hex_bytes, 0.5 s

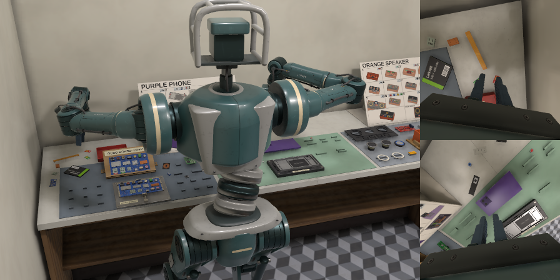R 264 793 1671, -1 100 1, 97 1 -24, 15. L -527 894 1621, -13 99 2, 12 0 99, 23. Base. Camera 953, 0 48 88, 100 -1 0

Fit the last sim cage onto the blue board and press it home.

800800800800800800DD79753AE7AE7FF7308BCCA7800800800
